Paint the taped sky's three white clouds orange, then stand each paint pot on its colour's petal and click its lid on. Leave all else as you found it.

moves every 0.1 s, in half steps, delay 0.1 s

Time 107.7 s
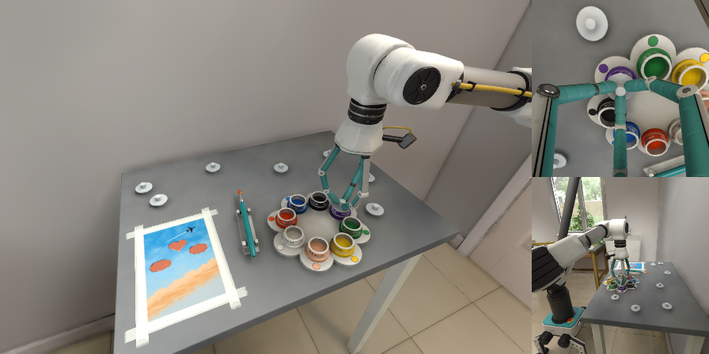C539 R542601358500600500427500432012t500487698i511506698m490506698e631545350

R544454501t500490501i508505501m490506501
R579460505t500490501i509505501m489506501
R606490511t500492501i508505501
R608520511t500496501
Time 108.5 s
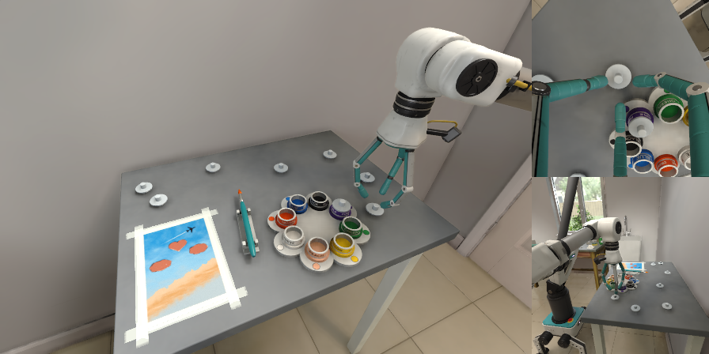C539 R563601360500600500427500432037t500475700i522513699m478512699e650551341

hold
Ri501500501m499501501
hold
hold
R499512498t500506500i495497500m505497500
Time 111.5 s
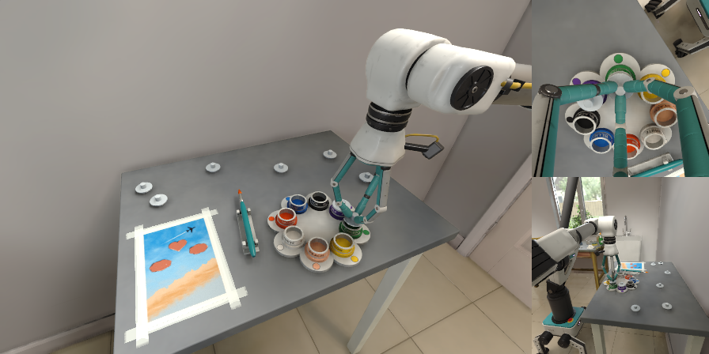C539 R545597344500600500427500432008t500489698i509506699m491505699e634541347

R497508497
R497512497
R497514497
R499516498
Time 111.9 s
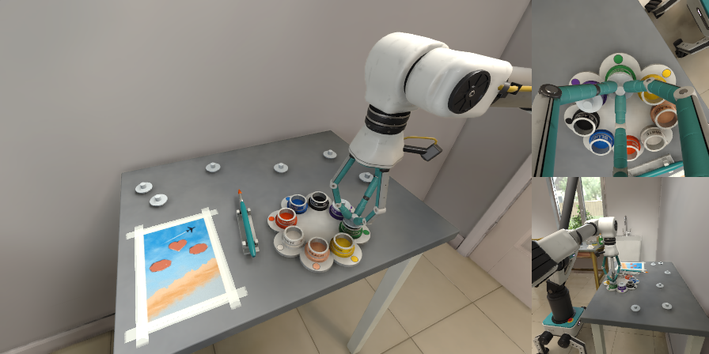C539 R544599344500600500427500432008t500489698i509506699m491505699e634542348

R499518498
R500520497
R500522497
hold
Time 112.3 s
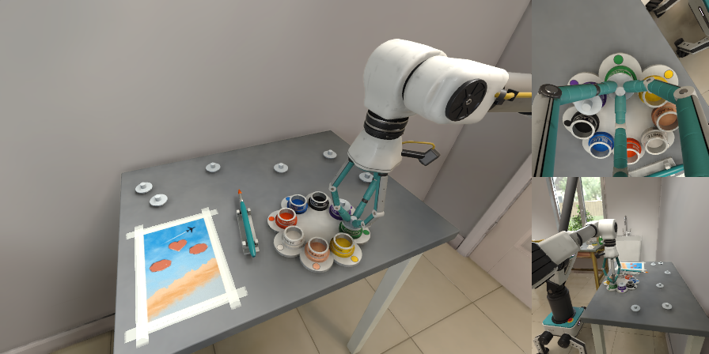C539 R544600344500600501426500432008t500489698i509505698m492505698e634543348

R499518498t500511496i485491494m515491494
hold
hold
hold
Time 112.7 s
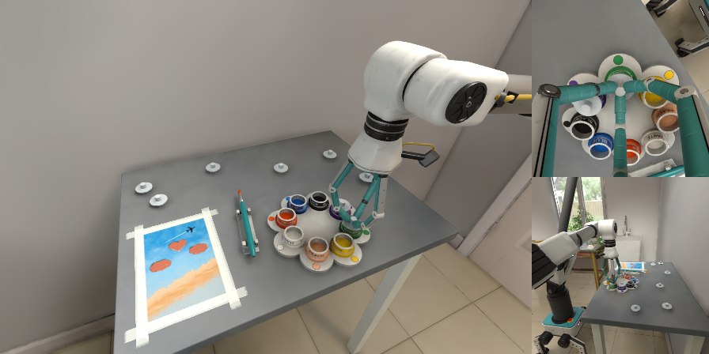C539 R544601344500600501426500432008t500489698i509505698m492505698e635543348

R499510498t500508497i488493496m511494496
R500502497t500503499i496498499m504498499
R500500497t500499500i501500500m499500500
R500496497t500499500i501501500m499501500
R502482499t500498500i501501500m499501500e503492495
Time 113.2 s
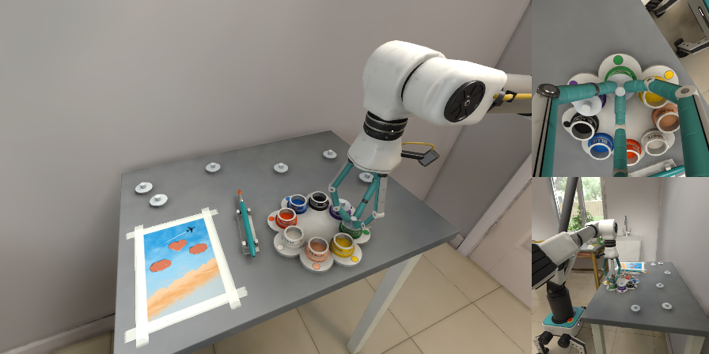C539 R544601344500600500426500432011t500488698i510506698m490505698e634543348

R504466505t500498500i502501500m498501500e506484492
R515448527t500494500i506503500m494503500
R528440553500502500500t500489501i510505501m490506501
R544456581500504500500i509505501m491506501
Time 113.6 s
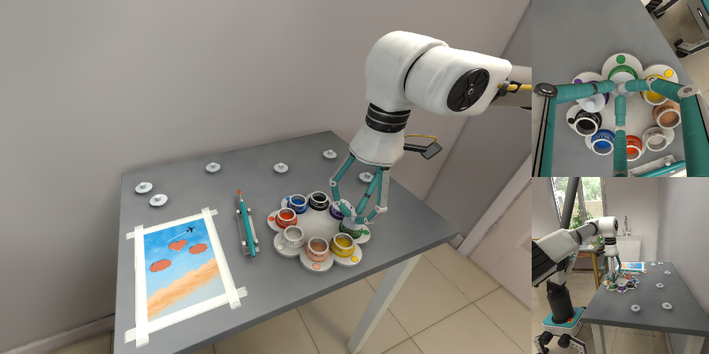C539 R546595347500600500426500432020t500483698i514508698m486508698e636541346

R556480603500506500500t500494501m494504501
R562500616500508500500
R565508619502508499500t500499501i501501501e533532492
R565512619502508499500
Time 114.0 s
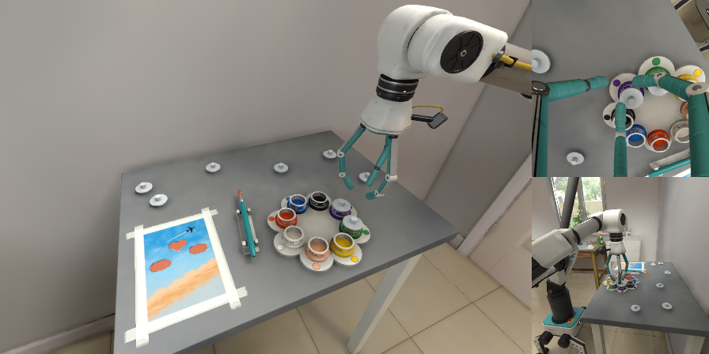C539 R553592362499600499425499434037t500475699i521512699m479513699e640544345

R563512617502508499500m499500500
R558524609
R552538595502506499500
R535546565
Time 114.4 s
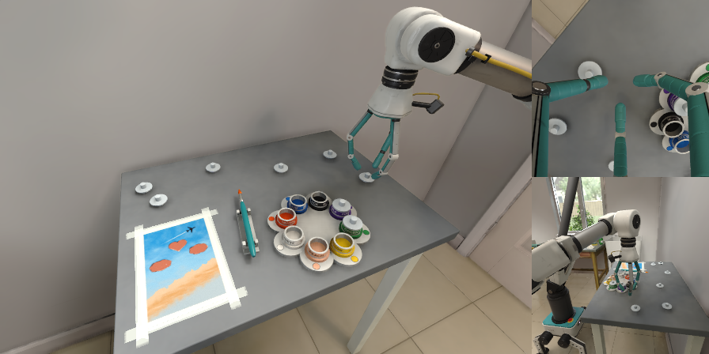C539 R565595384500600499422499438038t500475700i522513700m478513699e644550345

R520544535
R506530513
hold
hold
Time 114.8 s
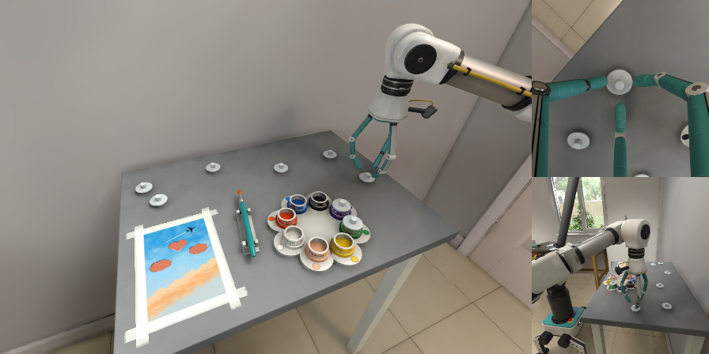C539 R569602391500600499421499439038t500475700i522513700m478513699e645553345

hold
hold
R499512496t500506500i495497500m504498501
R499524496t500512500i490494500m509495501
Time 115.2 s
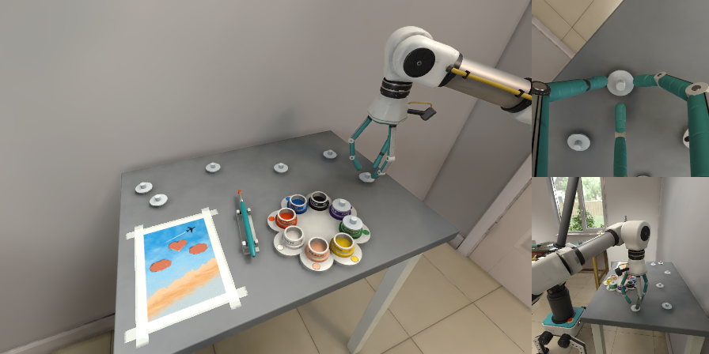C539 R569603391500600500421500439036t500476700i521512700m478512699e645554345

R499526496t500512500i489494500m510494500
Rt500502500i494497500
Rt500505498i493496497m507496497
Rt500503500i498498500m502499500
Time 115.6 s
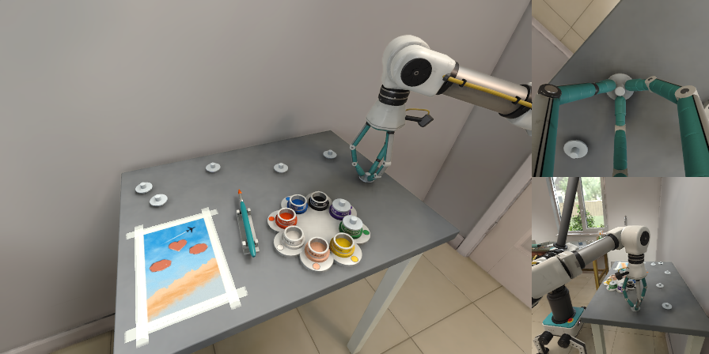C539 R569606391500600500421500439014t500485699i511506699m489506699e646555345

Rt500502500i498498500m502499500
R499496498t500505498i492495497m508496497
R499482496t500510496i485492494m514492494e499490498
R495462491t500508497i488494495m511494496
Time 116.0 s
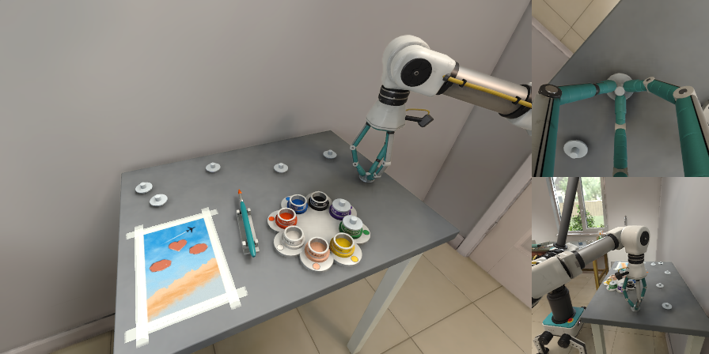C539 R569606391500600500421500439009t500488699i509505699m491506698e646555345

R485438471m510494496
R471424446
R454434418i489494495
R442450394t500508497i489493495m511493495e483470502
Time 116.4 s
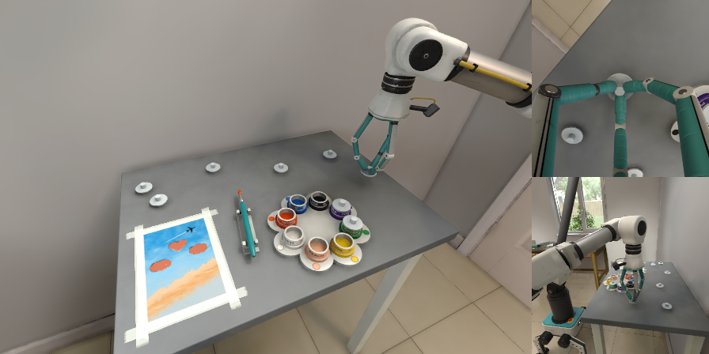C539 R565596384500600500421500439009t500488699i508505699m491505698e644550345

R433470381i488493495e483468502
R430480375500500500500m512493495
R430486372t500510496i486492494m513493494
R430488372t500511496i485492493m515492494
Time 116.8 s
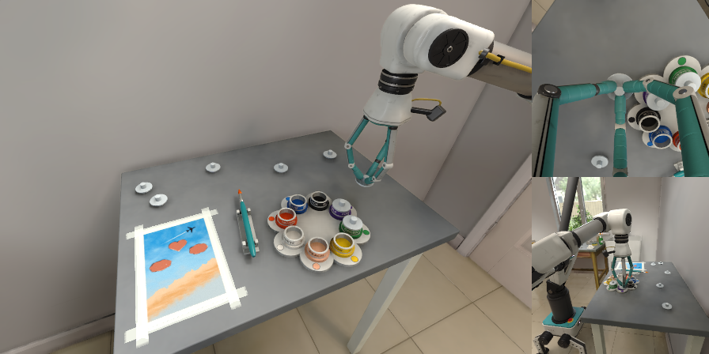C539 R554592364500600501421501439008t500488698i508505699m491505698e640544345

R430488372e457462509
R432488374e451458508
R434502380e448460508
R440518393
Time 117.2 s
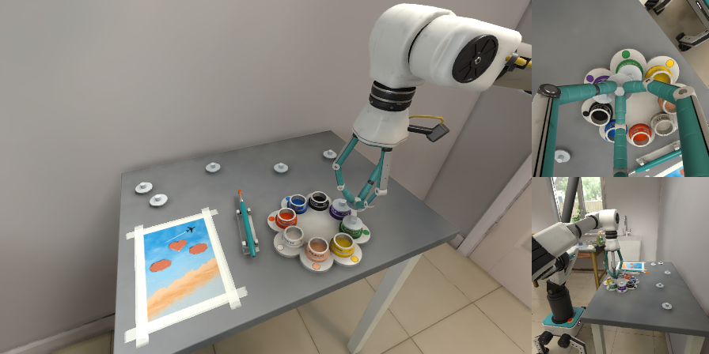C539 R544590345500600501421501439008t500489698i508505698m491505698e634538346

R460534424
R477540456
R491530481
hold
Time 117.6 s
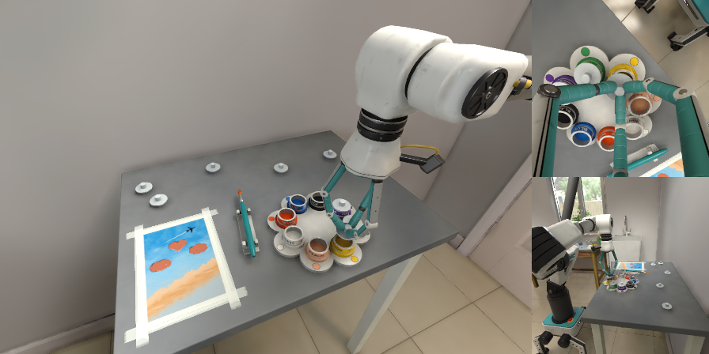C539 R537597333500600500421500439008t500489698i508505698m491505698e626535348

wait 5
R499498498
hold
hold
R497504497
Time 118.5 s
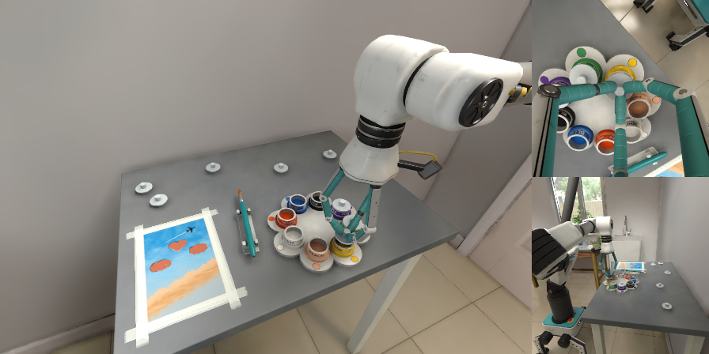C539 R537597333500600500421500439008t500489698i508505698m491505698e626535348

R497508497
R499512496
R499514496
R499516496
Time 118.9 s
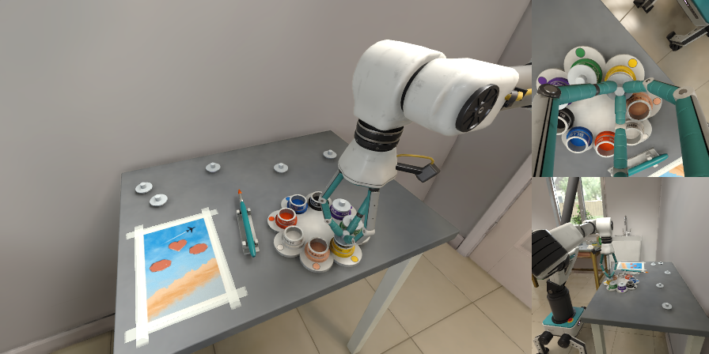C539 R537599333500600500421500439008t500489698i508505698m491505698e626536349

R497518497
R499520498
R499524498
hold
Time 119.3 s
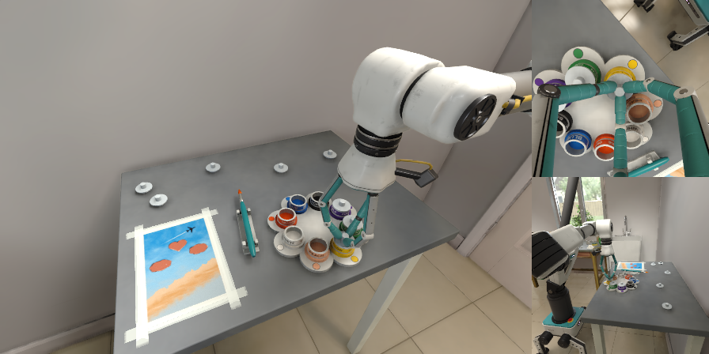C539 R537601333500600501421500439008t500489698i508505698m491505698e626537349

hold
R499520498
hold
hold
R499512498t500506499i492496498m507496498
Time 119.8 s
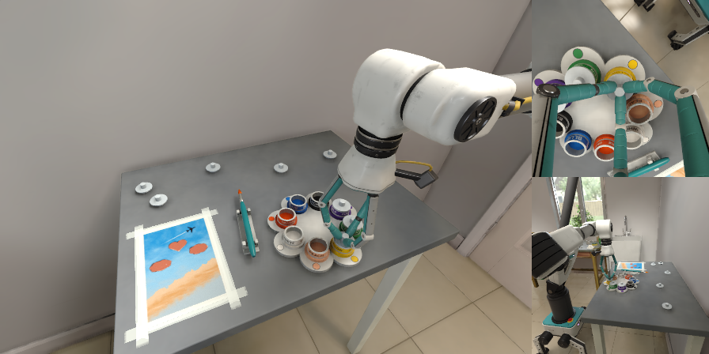C539 R537601333499600501421500439008t500489697i508505697m492505697e626538349

R500504497t500501500i500500501m500500501
R500502497t500499500i501500500m499500500
R500498497t500498500i501501500m499501500
R500484500t500498500i502501500m498501500
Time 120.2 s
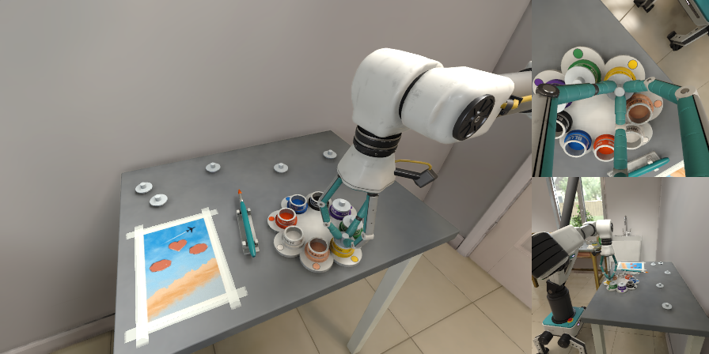C539 R537601333500600500421500439011t500487698i510506698m490506698e626538349

R500466506t500497500i502501500m498501500e506488492
R504442529t500490501i510506501m490506501e512482487
R508432554t500490501i510506501m490506501
R513446590t500492501i509505501m491505501
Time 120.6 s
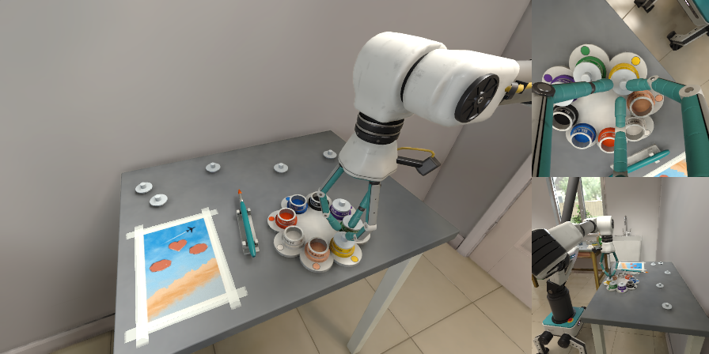C539 R537595336500600500421500439025t500480698i516509698m484509698e627536348

R517468616t500497501i504502501m496502501
R518490630i502501501
R521502636e509534511
R521506636t500499500e504528510
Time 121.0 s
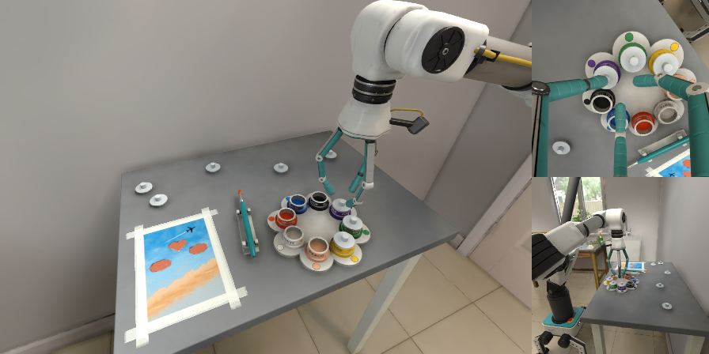C539 R540590358500600499421499439038t500475699i522513700m478513699e629539349

R521506636
R520506634
R519508637
R518506636e473522518
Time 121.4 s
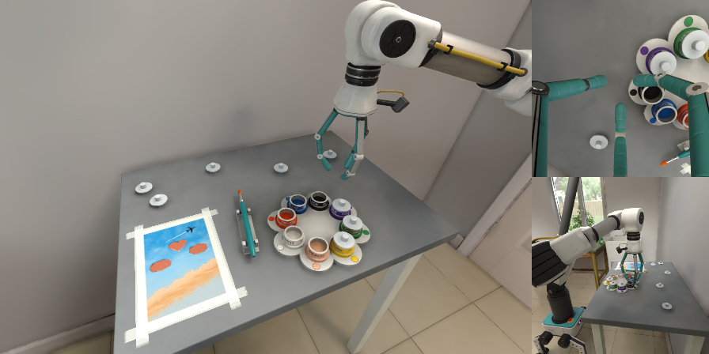C539 R544592381500600499421499439039t500474699i522513700m478513699e627543351

R518506636e465514518
R520506634e456514520
R520508634e451514519
R519524622e448518522
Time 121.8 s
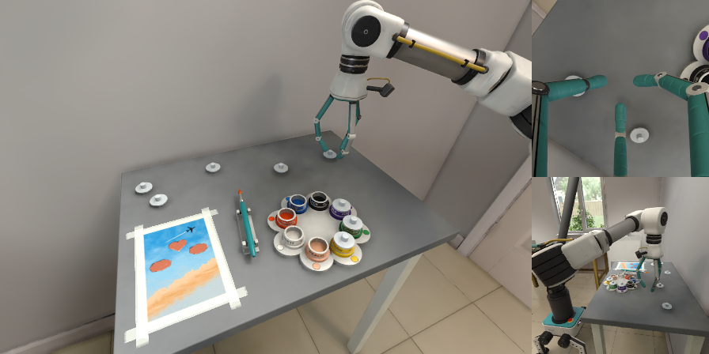C539 R547593404500600499421499439039t500474699i522513700m478513699e620545354

R516542606
R510550571
R505546539
R502532514
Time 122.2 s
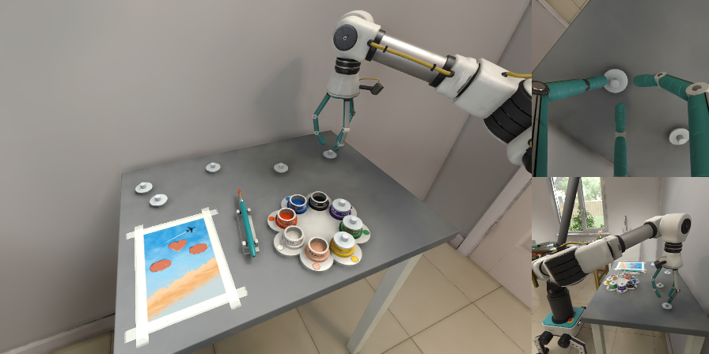C539 R549600419500600499421499439039t500474699i522513700m478513699e615548357

hold
hold
hold
hold
hold
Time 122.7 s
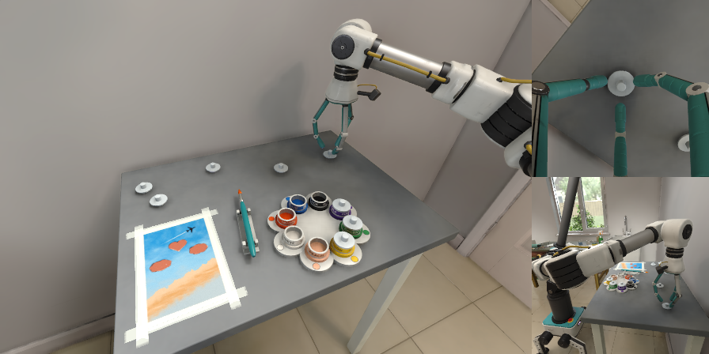C539 R549603420500600500421500439039t500474699i522513700m478513699e615550357

R499512496t500503500i497498500m502499500
R499524496t500508500i493495500m507496500
R499524496t500512500i489494500m510494500
Rt500512500i489494500m510494500
R497502497t500502499i497498499m503498499
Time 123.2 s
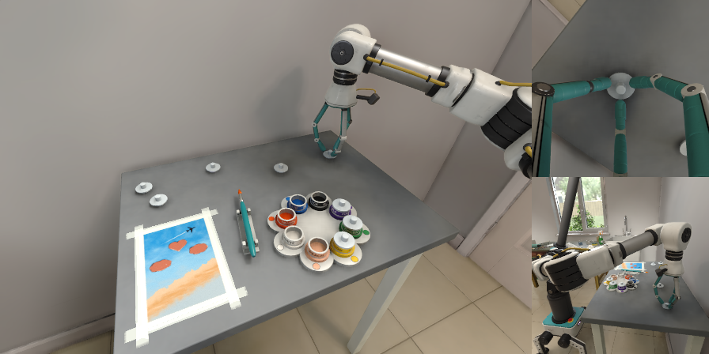C539 R549606420500600500421500439020t500484699i514508700m486508699e616552357

Rt500506498i491495497m508495497
Rt500504500i498498500m503498500
R500496497t500504500i495497499m505497499
R499484496t500508497i489494496m511494496
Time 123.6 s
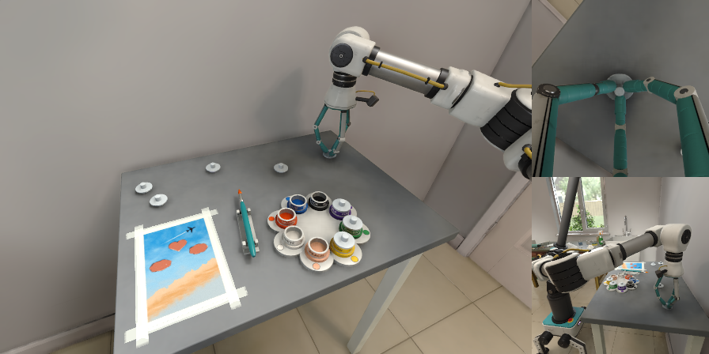C539 R549606420500600500421500439011t500488699i510505699m490506699e616552357

R498468491t500512495i483490492m517490492
R492444475m516491493e493476495
R483428454e498468491
R472432423i485491493e509472489
